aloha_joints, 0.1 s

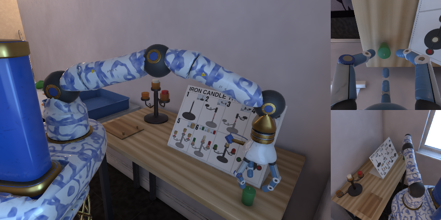R joints 89 67 -26 48 27 68 -45, -24 -643 82, 1 0 -100, 43 -90 1, 56, tips 0 -36 146, 31 18 147, -31 18 146. Torso joints 584. Base. Camera -545 -432 511, 92 10 -37, 11 -99 1
[1.549, 1.170, -0.450, 0.844, 0.470, 1.190, -0.789, 0.39, 0.000, -0.036, 0.146, 0.031, 0.018, 0.147, -0.031, 0.018, 0.146, 0.584, 0.000, 0.000, 0.000]

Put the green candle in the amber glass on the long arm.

[1.548, 1.173, -0.446, 0.864, 0.472, 1.168, -0.797, 0.34, 0.000, -0.031, 0.146, 0.026, 0.015, 0.147, -0.027, 0.016, 0.146, 0.584, 0.000, 0.000, 0.000]
